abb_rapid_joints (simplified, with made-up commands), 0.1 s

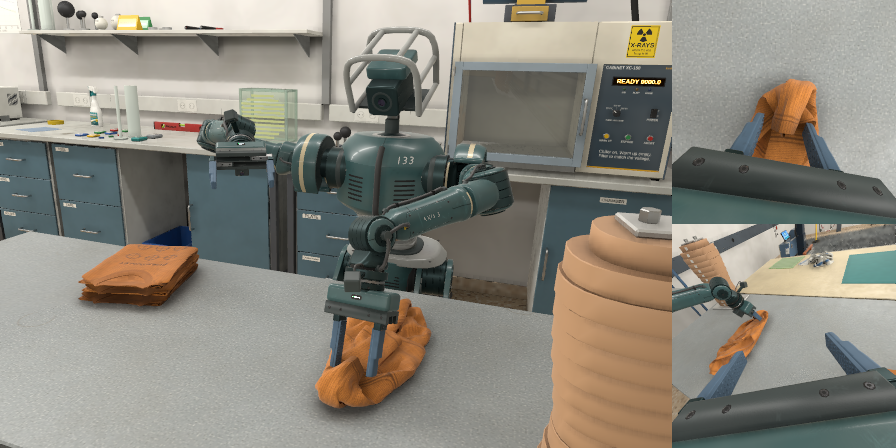R joints 10 100 15 137 89 -39 29, 426 -225 1065, 77 47 -43, 51 -86 -1, 110. L joints 99 12 -110 51 94 -65 29, 684 117 852, 37 0 -93, -18 -98 -8, 54. Torso joints 262. Base. Camera 1359 322 1302, -90 -32 -29, -34 94 2
T_ROB_R: MoveAbsJ [10.0,100.3,14.6,136.6,88.8,-38.6,29.5], v10, fine, tool0;
T_ROB_R: g_MoveTo 110.0;
T_ROB_L: MoveAbsJ [99.1,12.3,-109.5,51.1,93.9,-64.9,28.8], v10, fine, tool0;
T_ROB_L: g_MoveTo 54.5;
Set_torso [261.8];
Set_base [0.0,0.0,0.0];

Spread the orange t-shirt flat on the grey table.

T_ROB_L: MoveAbsJ [99.6,12.5,-109.3,51.4,94.0,-65.4,28.7], v20, fine, tool0;
T_ROB_L: g_MoveTo 62.0;
Set_base [-0.1,-0.1,0.0];
